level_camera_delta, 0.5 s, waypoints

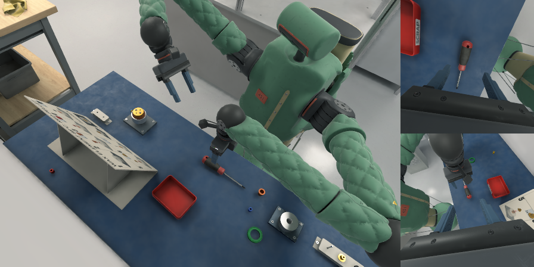R -1 608 571, 47 73 -50, -71 -3 -71, 58. L 142 789 455, 0 100 0, 58 0 82, 75. Base. Camera 900, 7 82 56, 100 -8 0

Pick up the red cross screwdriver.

R510496490499504495500 L500499501 B500500500
